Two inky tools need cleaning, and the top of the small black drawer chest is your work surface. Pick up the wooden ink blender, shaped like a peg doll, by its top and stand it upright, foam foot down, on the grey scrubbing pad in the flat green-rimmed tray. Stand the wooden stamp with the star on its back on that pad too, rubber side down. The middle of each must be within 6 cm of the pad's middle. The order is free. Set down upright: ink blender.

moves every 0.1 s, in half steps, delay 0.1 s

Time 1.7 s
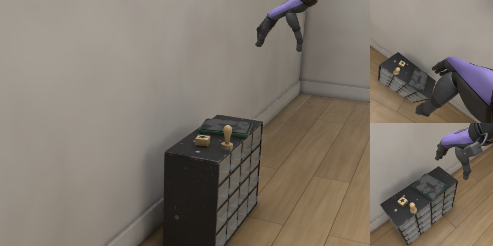C519 R565567622500600499409500542093t515490622i521603619m504605623r487605619l472601598e650515651

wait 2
Ri501500500r500493502l500498501
Ri502500500m501500500r500464501l501481507
Rm502500500r501442485l504457503
Ri502500500m502500500r503438464l509439482
Rr504460461l509450468
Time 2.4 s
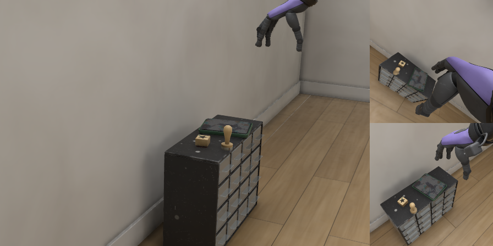C519 R565567622500600499409500542093t515490622i523603619m505605623r487572621l473583605e650515651

Rr503483471l507473470
Rr501495487l503492483
hold
R500504500r500499497
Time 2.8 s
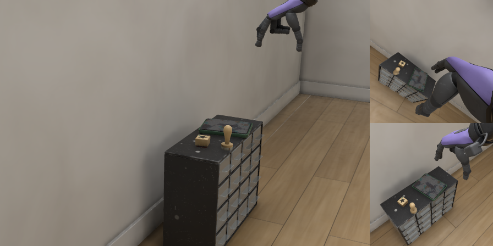C519 R565567622500600499409500542093t515490622i524603619m506605623r491532580l481533573e650515651

R500512500l501500498e500512500
R500524500l501500499e500526500
R500536500e500538500
R500544500e501542502
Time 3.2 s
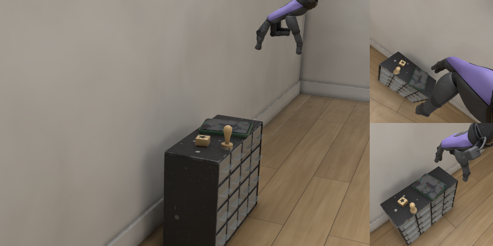C519 R565571622500600499409500542093t515490622i524603619m506605623r491531578l481532571e650520651

R500554500e502544503
R500550500e501542502
R500542500e501542502
R500538500e500542500
